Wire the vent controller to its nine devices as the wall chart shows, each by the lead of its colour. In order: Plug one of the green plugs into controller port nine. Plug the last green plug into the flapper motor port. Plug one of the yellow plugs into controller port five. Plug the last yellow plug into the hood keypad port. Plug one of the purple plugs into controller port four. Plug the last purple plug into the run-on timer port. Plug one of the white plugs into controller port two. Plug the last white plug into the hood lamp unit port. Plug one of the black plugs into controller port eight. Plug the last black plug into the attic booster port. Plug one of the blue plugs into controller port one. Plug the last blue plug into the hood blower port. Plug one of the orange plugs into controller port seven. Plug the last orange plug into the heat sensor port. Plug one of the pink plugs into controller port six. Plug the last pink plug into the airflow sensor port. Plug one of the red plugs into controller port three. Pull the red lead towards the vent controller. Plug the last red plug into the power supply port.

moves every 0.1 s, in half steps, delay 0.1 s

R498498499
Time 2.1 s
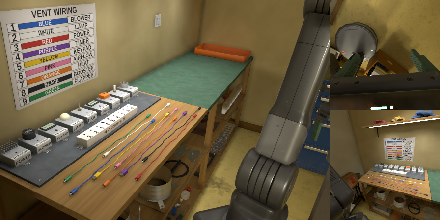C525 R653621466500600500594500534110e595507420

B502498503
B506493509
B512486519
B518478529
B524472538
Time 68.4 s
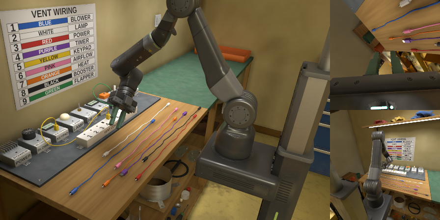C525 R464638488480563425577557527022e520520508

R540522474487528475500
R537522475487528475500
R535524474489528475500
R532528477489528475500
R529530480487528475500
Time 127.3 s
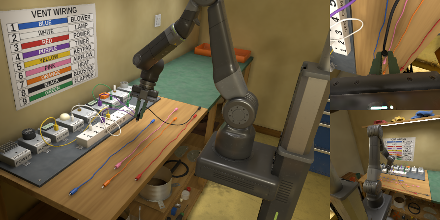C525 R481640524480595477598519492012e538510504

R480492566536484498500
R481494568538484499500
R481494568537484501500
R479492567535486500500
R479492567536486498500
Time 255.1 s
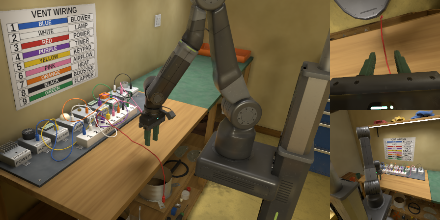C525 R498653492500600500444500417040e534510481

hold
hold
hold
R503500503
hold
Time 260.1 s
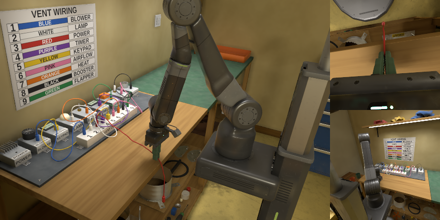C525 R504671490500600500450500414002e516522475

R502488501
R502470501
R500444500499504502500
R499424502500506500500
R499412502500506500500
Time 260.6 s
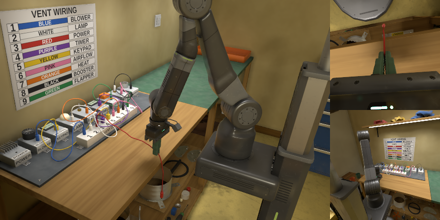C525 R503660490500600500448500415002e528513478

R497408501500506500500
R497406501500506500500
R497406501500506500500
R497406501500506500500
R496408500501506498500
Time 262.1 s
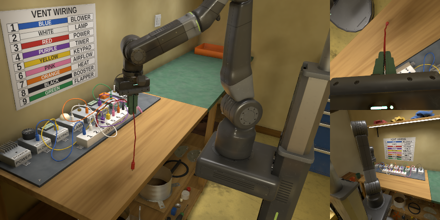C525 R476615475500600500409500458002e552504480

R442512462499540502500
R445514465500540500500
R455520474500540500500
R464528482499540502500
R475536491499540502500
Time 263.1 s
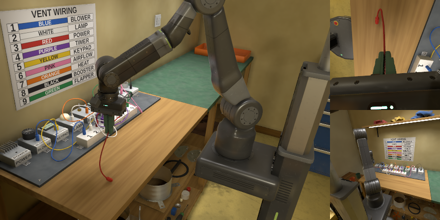C525 R461634471500600500404500526002e530513474

R523552543500518500500
R523552547500516500500
R523550547500512500500
R525550548500510500500
R524550545502510501500
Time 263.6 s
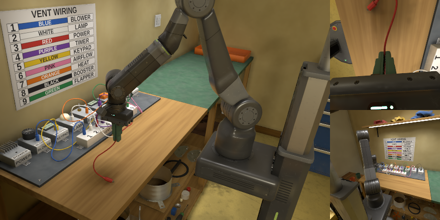C525 R467648483500600500408501539002e523516477

R523550543502508501500
R520548539500506500500
R520546535500504500500
R517544531
R516544529
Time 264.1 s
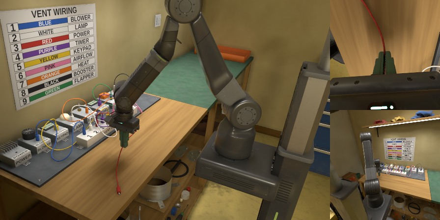C525 R472662493501600500410500544002e515522481

R516544529
R515540526
R511530520
R508518512
R506508507
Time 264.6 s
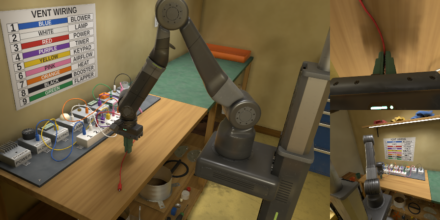C525 R475671498500600500410500544002e508527484

hold
hold
hold
hold
hold
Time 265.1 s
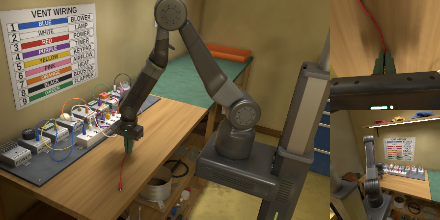C525 R475671499500600500410500544002e508527484

R499496502500506500500
R494496504500512500500
R487494510500522500500
R483492514500532500500
R479490517499538502500
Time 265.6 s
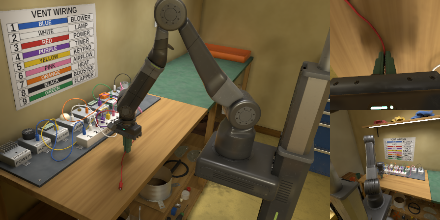C525 R472670501501600500418500557002e507527485

R479490517499540502500
R479490517500540500500
R479490517500538500500
R479490517502538501500
R480490515502536501500
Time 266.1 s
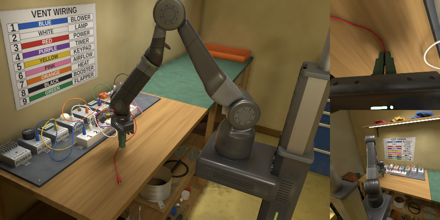C525 R466668505500600500444500583002e507528488

R486492511500526500500
R492494508500516500500
R498498504500508500500
R499498502
hold
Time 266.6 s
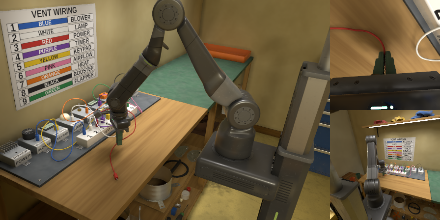C525 R464667507500600500456500590002e507528489

hold
R503498499500500500521
hold
hold
hold
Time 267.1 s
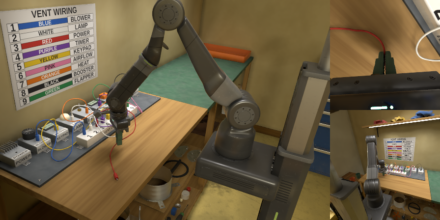C525 R464667507501600500456500590013e507528489

hold
hold
hold
R503494499500502500500
R505486498498504499500
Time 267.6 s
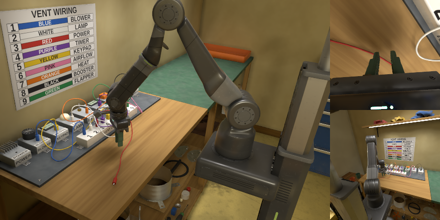C525 R464667507501600500457500590023e507528489

R510468493497508497500
R515450487495514491500
R516442483494518489500
R515442480494520489500
R513452480495522487500
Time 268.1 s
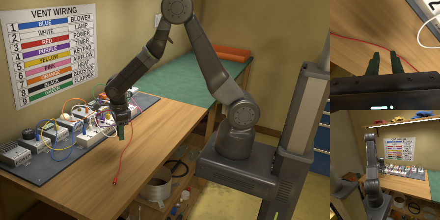C525 R467655503507600496469506595023e515521489

R510466476493524486500
R509482474490528483500
R506494472490530483500
R504502471490532483500
R504504471490532483500
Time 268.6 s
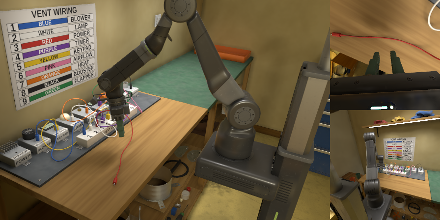C525 R468650496519597485496516599023e514522488

R504504471491532481500
R502502470491530481500
R502502470490530483500
R504502471488532482500
R502502470488532482500
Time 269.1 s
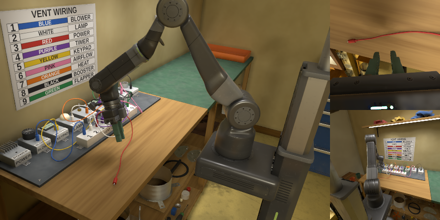C525 R468652488529591469528523593023e509526489

R500502470490532483500
R500502470490532483500
R502502470490532483500
R500504474490532483500
R501506477490532483500
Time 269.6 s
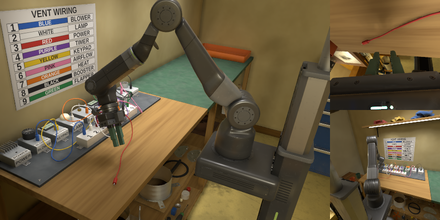C525 R468653480531582452558523578023e504530491

R501508477490532483500
R503510479491532481500
R502510481491532481500
R501512483488532482500
R501512483488532482500
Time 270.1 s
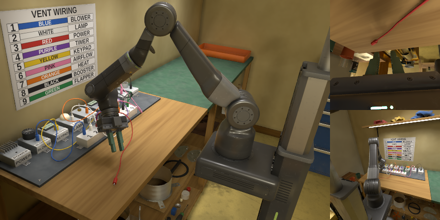C525 R467656474527571435583516553023e500535495

R501512483490530483500
R501512483492530483500
R501512483490532483500
R500510485490532483500
R499510487492530483500
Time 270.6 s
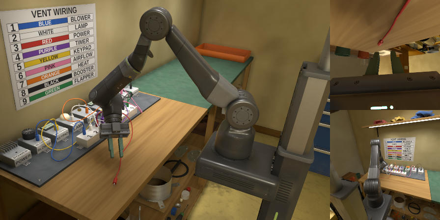C525 R467659470519562423596506529023e497539499

R500508489493524486500
R501506492495516491500
R502502496497508497500
R501500498498504499500
hold
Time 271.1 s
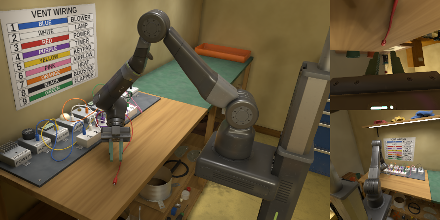C525 R467661468513557419599500515023e495541500

hold
R503500499
R504504491500502500500
R504508480500508500500
R506514466500514500500
R508518456500518500500
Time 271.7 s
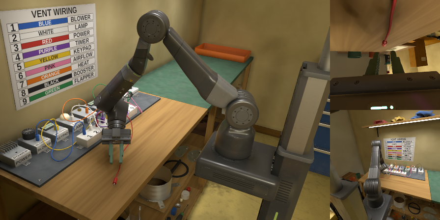C525 R467663464508557418600500510023e495541499

R508522451500518500500
R507524455502516501500
R505524467502512501500
R503522479500506500500
R502518490
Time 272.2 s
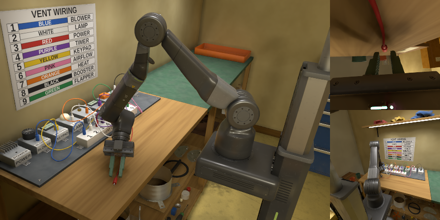C525 R468669454498558418600500498023e492544494

R502514495
hold
hold
R502498501499502502477
hold
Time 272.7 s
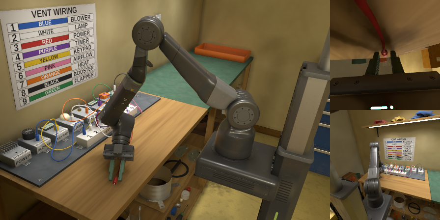C525 R468671453498557418600500497023e491546494

R502498501500500500500
hold
hold
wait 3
R502490501
R501480503
